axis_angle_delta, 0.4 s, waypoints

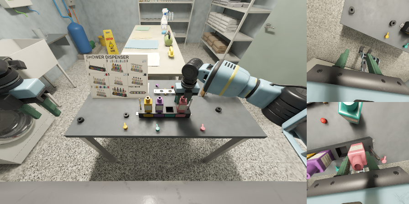R 571 -166 902, 0 -1 -100, 0 -100 1, 44. L 381 357 1055, 1 -1 -100, 15 -99 1, 52. Base. Head 0 48. Camera 182 0 1335, 67 0 -74, 0 -100 0

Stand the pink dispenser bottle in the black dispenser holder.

right position: 0.0 0.1 -0.3; rotation: 0.81 -0.31 -0.50 0.1; gripper: 5.9
left position: 0.0 0.0 0.0
base: 0.0 0.0 0.0
